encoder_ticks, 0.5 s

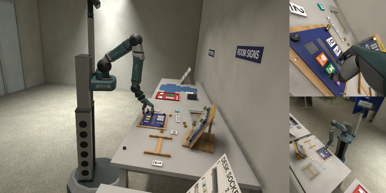R joints 29 46 139 -42 -20, 408 -189 47, -5 -21 -98, 97 -22 -1, 25, tips 15 19 124, 15 74 125, 7 44 70. Torso joints 766. Base. Camera 170 -1566 606, 14 95 -28, 99 -13 5
2377,2567,3624,1565,1819,25,15,19,124,15,74,125,7,44,70,766,0,0,2048

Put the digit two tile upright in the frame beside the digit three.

2338,2576,3611,1563,1905,42,15,8,124,15,86,125,7,43,74,766,0,0,2048
